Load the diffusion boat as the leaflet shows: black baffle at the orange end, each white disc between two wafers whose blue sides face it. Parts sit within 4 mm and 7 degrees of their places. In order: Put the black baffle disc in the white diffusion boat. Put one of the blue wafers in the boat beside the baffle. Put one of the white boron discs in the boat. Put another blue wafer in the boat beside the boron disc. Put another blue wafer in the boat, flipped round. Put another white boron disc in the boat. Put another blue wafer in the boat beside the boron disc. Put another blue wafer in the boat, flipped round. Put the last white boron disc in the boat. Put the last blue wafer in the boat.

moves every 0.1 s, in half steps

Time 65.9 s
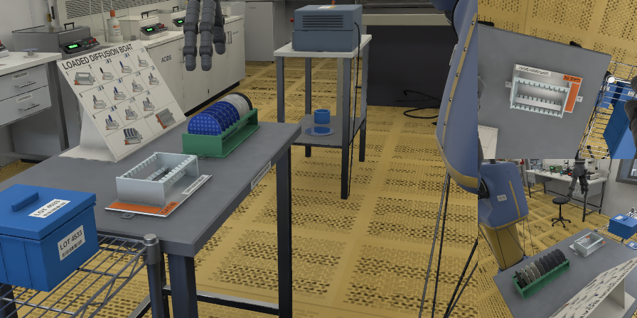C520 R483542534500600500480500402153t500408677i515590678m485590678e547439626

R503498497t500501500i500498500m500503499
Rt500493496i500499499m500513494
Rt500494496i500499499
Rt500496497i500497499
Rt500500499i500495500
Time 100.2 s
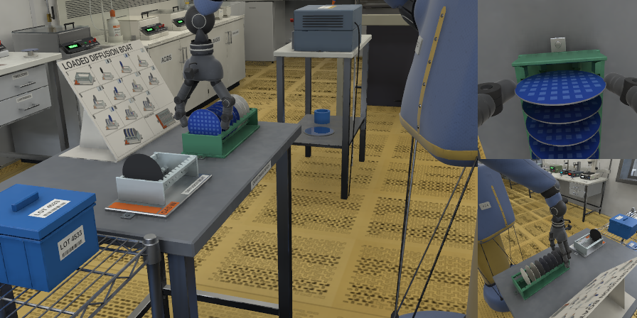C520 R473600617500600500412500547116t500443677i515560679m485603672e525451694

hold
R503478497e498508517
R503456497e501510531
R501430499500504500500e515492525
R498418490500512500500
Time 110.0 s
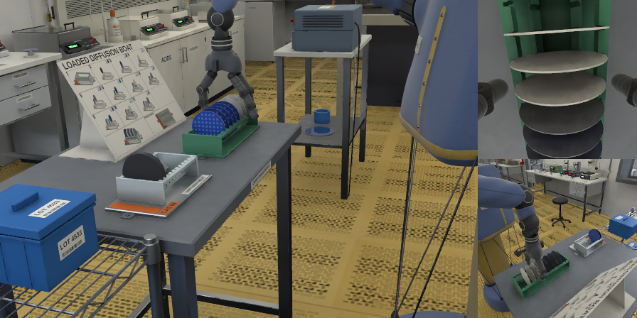C520 R484603654500600500588500453129t500434676i515569679m485603672e533478743

R501498499
hold
hold
R500496497
R501496496
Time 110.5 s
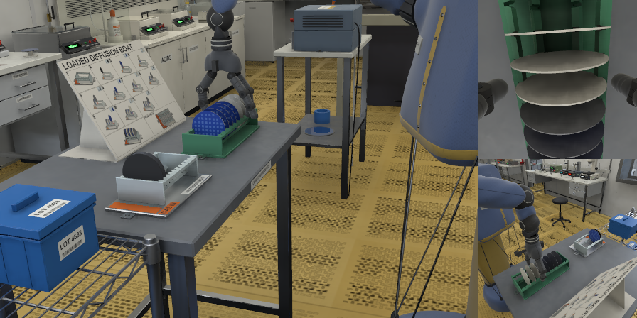C520 R484603654500600500588500453129t500434676i515569679m485603672e533478743

R501498496
hold
hold
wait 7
R504500498
hold
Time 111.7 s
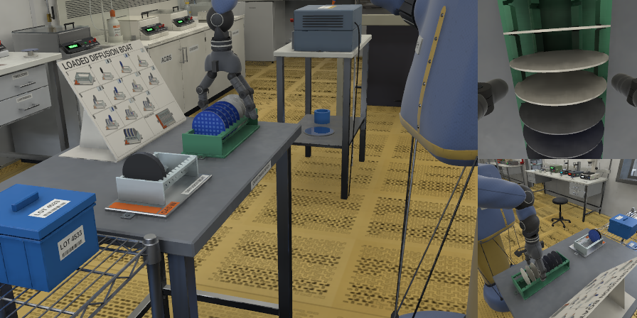C520 R484603654500600500588500453129t500434676i515569679m485603672e533478743

hold
hold
hold
hold
hold
R504496498
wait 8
Rt500508501i500493501
hold
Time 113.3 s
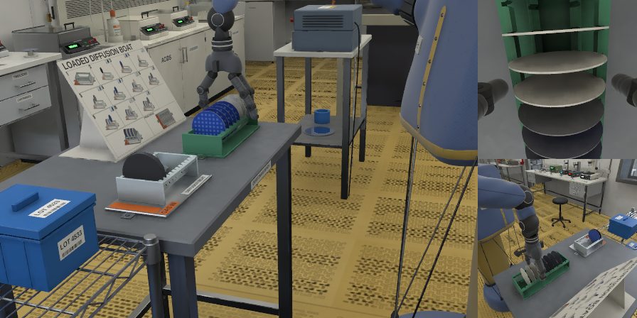C520 R484603654500600500588500453127t500436677i515568679m485603672e533478743

Ri500493501
Rt500503500i500494501
Rt500502500i500495500
Rt500502500
Rt500503500i500497500
Ri500495500
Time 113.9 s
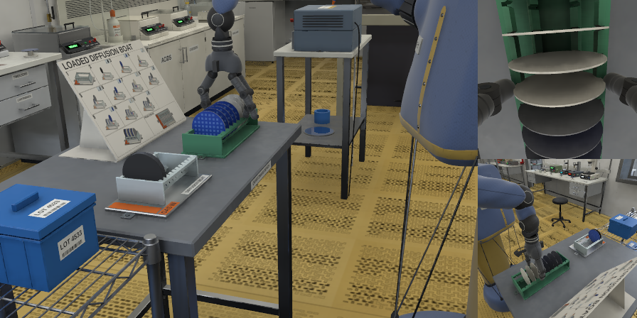C520 R484603654500600500588500453116t500442677i515559679m485603672e533478743

Rt500503500i500494500
Rt500504500
Ri500493500
hold
R501496499
R503484497
R503474497
R503478497
hold
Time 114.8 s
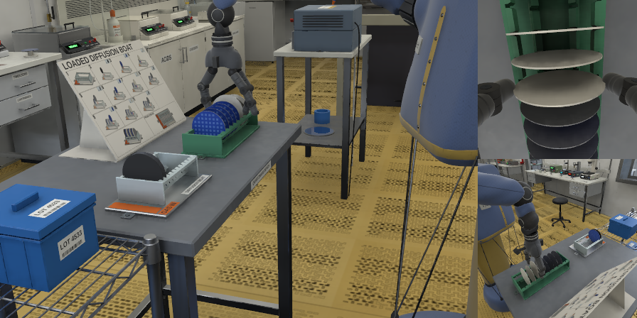C520 R485600653500600500588500453116t500442677i515559679m485603672e534477743

hold
hold
R503476497
R503450497
R503418497e527460501
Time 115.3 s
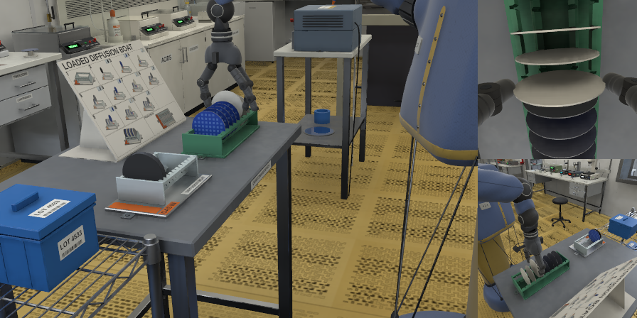C520 R484596654500600500588500453116t500442677i515559679m485603672e536475744

R501398493e531448496
R495390479e522446482
R488400461e505452463
R475430430e479462438
R466458408e466454410
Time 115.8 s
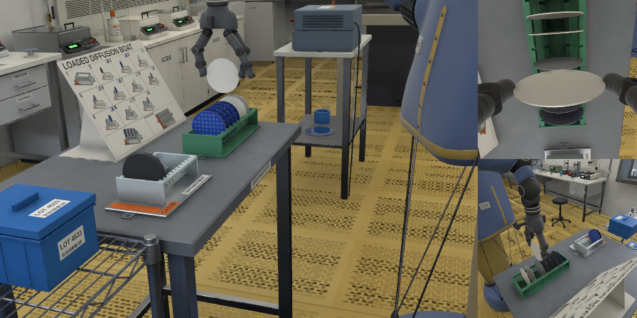C520 R482571646500600500588500453116t500442677i515559679m485603672e539461736

R462482395e460454394
R462490392e458470396
R462496392e451492404
R462498392e449502408
R460498394e452506405
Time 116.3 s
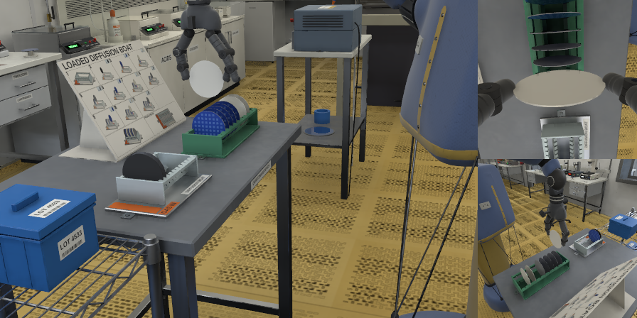C520 R472569618501600500588500453116t500442677i515559679m485603672e528454708

R462498392e456510404
R462498392e461512402
R462498392e463512399
R462500392
R462502392
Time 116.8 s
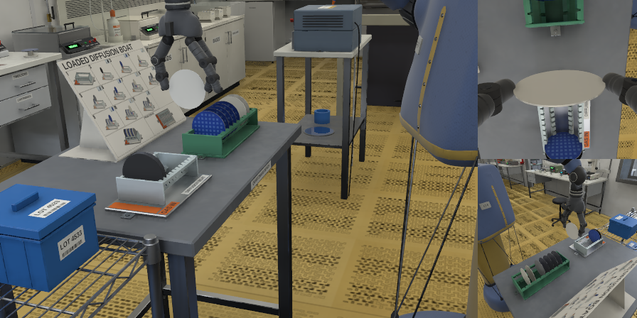C520 R463569593501600500588499453116t500442677i515559679m485603672e519456681

R462506392
R460512394e474526390
R462522395e479530389
R463530396
R466544402
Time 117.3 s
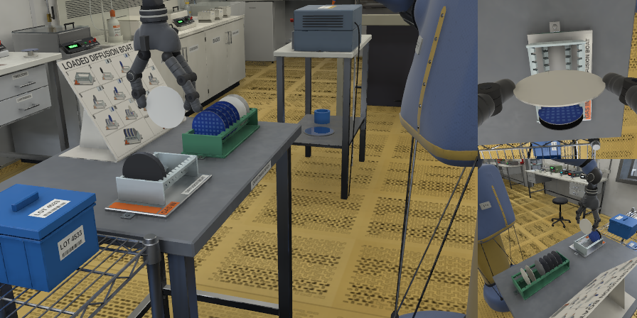C520 R453573565501600500588499453116t500442677i515559679m485603672e513463651

R466552408
R469568419
R476578433
R486572459
R495554482
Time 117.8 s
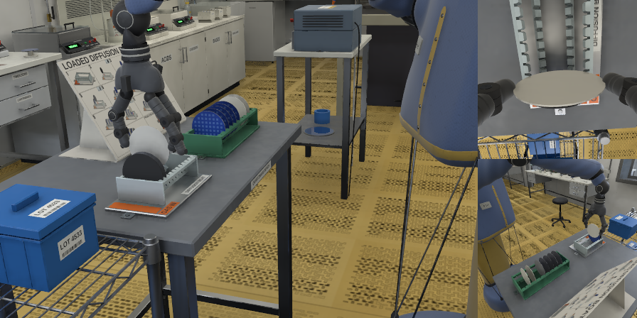C520 R445590543501600500588499453116t500442677i515559679m485603672e509478630

R500526497
R503508500500500503500
R503498500
hold
hold
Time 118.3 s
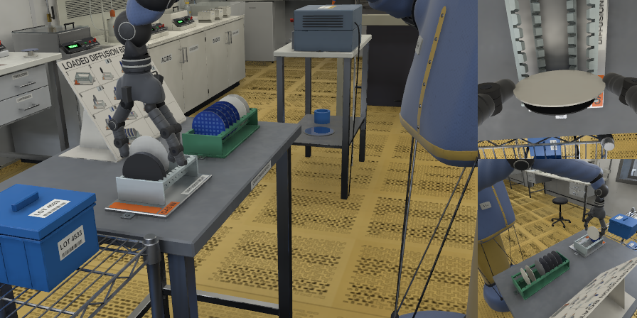C520 R444596542500600500588500453116t500442677i515559679m485603672e508480630

hold
R501498501
hold
hold
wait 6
R501512499
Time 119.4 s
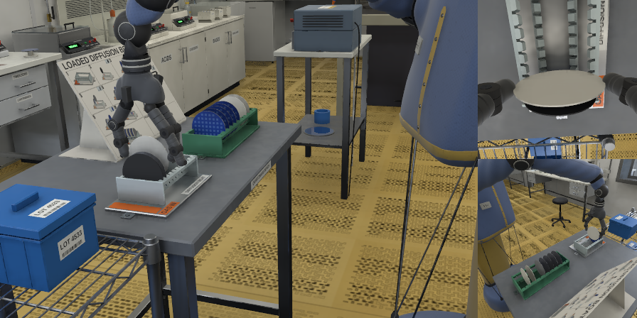C520 R444596542500600500588500453116t500442677i515559679m485603672e508480630

R501524499
R501528499
R501522499
R503518500
R503514500
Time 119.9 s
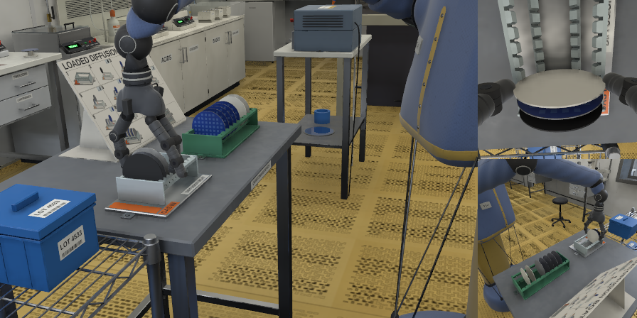C520 R444602542500600500588500453116t500442677i515559679m485603672e506484630

hold
hold
R503498500
hold
Rt500497500i500506499
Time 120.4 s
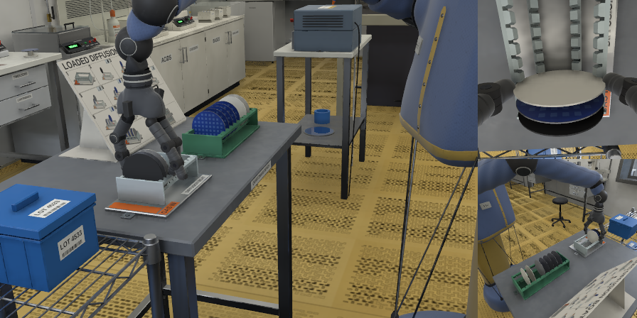C520 R444604542500600500588500453116t500442677i515559679m485603672e506485630

Ri500507499
Rt500497500i500507499
Rt500498500i500504500
Rt500495500i500503500
Rt500494500i500503500
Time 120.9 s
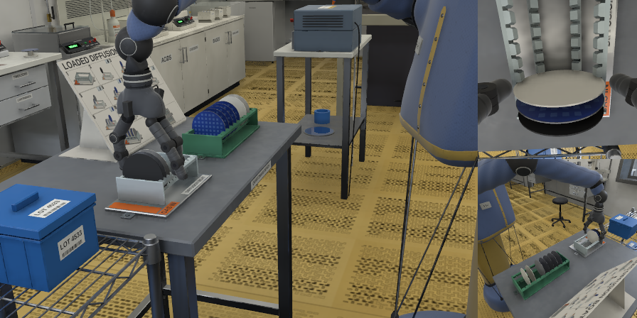C520 R444604542500600500588500453124t500438677i515567679m485603672e506485630

Rt500495499
hold
hold
hold
R503478500
R506458508t500500499
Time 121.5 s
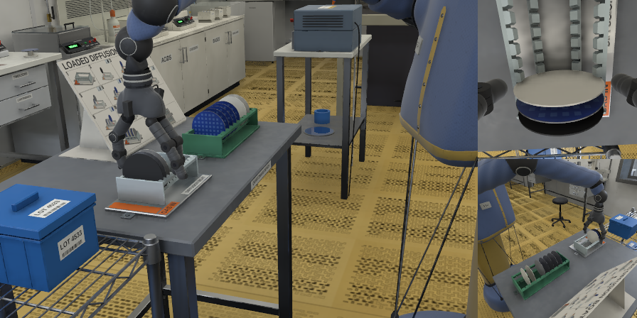C520 R444603543500600500588500453130t500433677i515568679m485603672e506484630

R515438534
R526432560t500501500
R532438583t500501500
R537452595
R538466599
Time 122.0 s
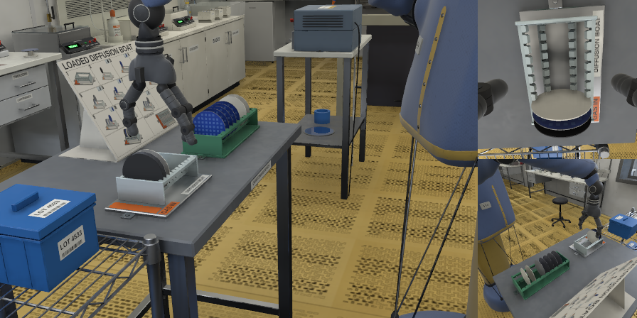C520 R450588559499600500588501453129t500434676i515568679m485603672e508472650

R540474601
R542482601e513478603
R542486601e517480601
R541492602e518486600
R541500602e521494600
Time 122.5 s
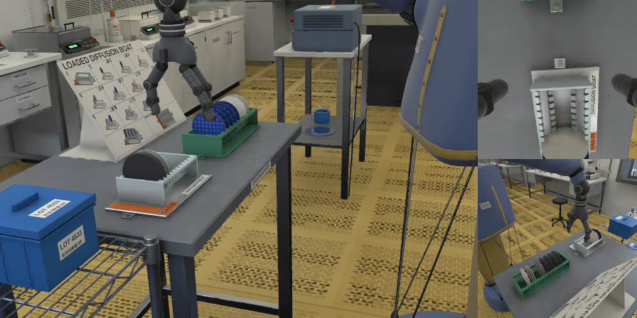C520 R459584586499600500588501453129t500435676i515568679m485603672e512466679

R541506602e522500598
R541514599e521506597
R541526597e520514593
R536538592e518520586
R533556578500498497500e509532572
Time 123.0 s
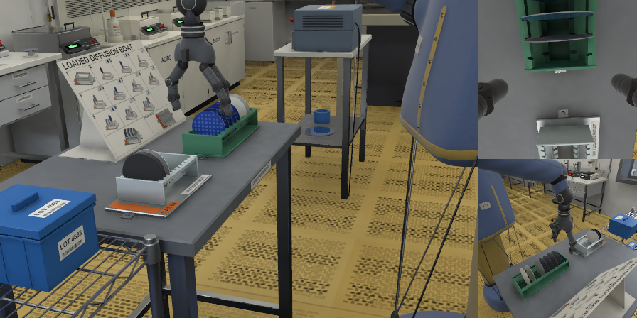C520 R469589612499600500588501453129t500435676i515568679m485603672e518467705

R526566560
R515564534501500499500
R506548511
R503524497
R504506496
